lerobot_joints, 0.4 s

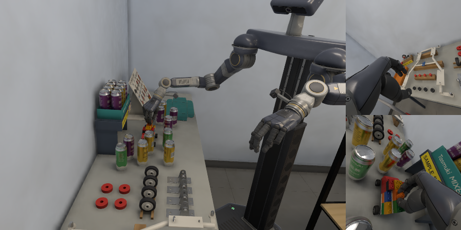R joints 91 50 -80 75 77 -57 -53, 459 -471 942, 8 -5 -100, 91 41 5, 7, tips 15 33 123, 24 57 126, 6 54 124, -10 43 56, -22 42 51. L joints 80 99 -93 125 41 -48 70, 492 269 1193, 37 0 -93, -93 0 -37, 41, tips 15 -19 124, 24 -75 126, 7 -75 126, -10 -40 66, -21 -39 60. Torso joints 716. Base. Camera 1070 632 1568, -52 -75 -42, -84 54 6
{"right_j1.pos": 91.3, "right_j2.pos": 50.2, "right_j3.pos": -80.3, "right_j4.pos": 75.3, "right_j5.pos": 76.9, "right_j6.pos": -57.2, "right_j7.pos": -53.3, "right_grip.pos": 8, "right_thumb_x.pos": 15.5, "right_thumb_y.pos": 33.2, "right_thumb_z.pos": 123.5, "right_index_x.pos": 24.0, "right_index_y.pos": 57.2, "right_index_z.pos": 125.6, "right_middle_x.pos": 6.3, "right_middle_y.pos": 54.2, "right_middle_z.pos": 124.4, "right_ring_x.pos": -10.1, "right_ring_y.pos": 43.0, "right_ring_z.pos": 56.0, "right_little_x.pos": -21.8, "right_little_y.pos": 41.7, "right_little_z.pos": 51.0, "left_j1.pos": 80.4, "left_j2.pos": 98.8, "left_j3.pos": -92.8, "left_j4.pos": 125.4, "left_j5.pos": 41.4, "left_j6.pos": -47.8, "left_j7.pos": 69.7, "left_grip.pos": 43, "left_thumb_x.pos": 15.0, "left_thumb_y.pos": -18.5, "left_thumb_z.pos": 124.2, "left_index_x.pos": 23.8, "left_index_y.pos": -75.1, "left_index_z.pos": 125.5, "left_middle_x.pos": 6.5, "left_middle_y.pos": -74.9, "left_middle_z.pos": 125.7, "left_ring_x.pos": -9.7, "left_ring_y.pos": -40.2, "left_ring_z.pos": 65.7, "left_little_x.pos": -21.2, "left_little_y.pos": -38.7, "left_little_z.pos": 59.6, "t1.pos": 716.1, "forward.pos": 0.0, "left.pos": 0.0, "turn_left.pos": 0.0}

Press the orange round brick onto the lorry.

{"right_j1.pos": 87.1, "right_j2.pos": 52.7, "right_j3.pos": -78.7, "right_j4.pos": 70.2, "right_j5.pos": 79.9, "right_j6.pos": -61.4, "right_j7.pos": -51.9, "right_grip.pos": 0, "right_thumb_x.pos": 17.4, "right_thumb_y.pos": 41.3, "right_thumb_z.pos": 121.5, "right_index_x.pos": 22.7, "right_index_y.pos": 51.8, "right_index_z.pos": 124.3, "right_middle_x.pos": 6.3, "right_middle_y.pos": 53.2, "right_middle_z.pos": 124.3, "right_ring_x.pos": -10.3, "right_ring_y.pos": 43.2, "right_ring_z.pos": 55.9, "right_little_x.pos": -21.1, "right_little_y.pos": 41.0, "right_little_z.pos": 51.5, "left_j1.pos": 80.3, "left_j2.pos": 98.8, "left_j3.pos": -92.8, "left_j4.pos": 125.4, "left_j5.pos": 41.4, "left_j6.pos": -47.9, "left_j7.pos": 69.8, "left_grip.pos": 44, "left_thumb_x.pos": 15.1, "left_thumb_y.pos": -17.8, "left_thumb_z.pos": 124.3, "left_index_x.pos": 23.8, "left_index_y.pos": -75.0, "left_index_z.pos": 125.5, "left_middle_x.pos": 6.5, "left_middle_y.pos": -74.8, "left_middle_z.pos": 125.8, "left_ring_x.pos": -9.7, "left_ring_y.pos": -40.3, "left_ring_z.pos": 65.8, "left_little_x.pos": -20.9, "left_little_y.pos": -38.7, "left_little_z.pos": 59.5, "t1.pos": 716.0, "forward.pos": -0.1, "left.pos": -0.1, "turn_left.pos": 0.0}
